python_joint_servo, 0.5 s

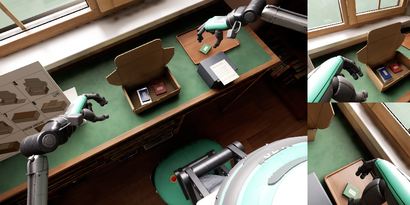R joints 42 53 -51 90 62 -48 -1, 543 -251 867, -1 0 -100, 88 47 -1, 54, tips 15 12 124, 24 81 125, 6 82 125, -10 40 66, -21 39 59. L joints -9 59 4 113 84 -52 11, 428 265 946, -9 -52 -85, -99 17 0, 33, tips 15 -22 124, 24 -71 125, 6 -71 125, -10 -40 66, -21 -40 59. Torso joints 326. Base. Camera 176 174 1476, 34 -12 -93, -45 -89 -5
right.servo_j([0.726, 0.925, -0.890, 1.563, 1.090, -0.842, -0.010])
right.gripper.move(0.054)
right.move_thumb(0.015, 0.012, 0.124)
right.move_index(0.024, 0.081, 0.125)
right.move_middle(0.006, 0.082, 0.125)
right.move_ring(-0.010, 0.040, 0.066)
right.move_little(-0.021, 0.039, 0.059)
left.servo_j([-0.152, 1.028, 0.069, 1.972, 1.464, -0.915, 0.186])
left.gripper.move(0.033)
left.move_thumb(0.015, -0.022, 0.124)
left.move_index(0.024, -0.071, 0.125)
left.move_middle(0.006, -0.071, 0.125)
left.move_ring(-0.010, -0.040, 0.066)
left.move_little(-0.021, -0.040, 0.059)
torso.move(0.326)
base.move(0.000, 0.000, 0.000)

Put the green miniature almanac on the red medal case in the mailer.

right.servo_j([0.724, 0.893, -0.891, 1.474, 1.087, -0.801, -0.041])
right.move_ring(-0.010, 0.040, 0.065)
right.move_little(-0.022, 0.039, 0.059)
left.servo_j([-0.148, 1.028, 0.065, 1.970, 1.464, -0.915, 0.186])
left.move_thumb(0.015, -0.023, 0.124)
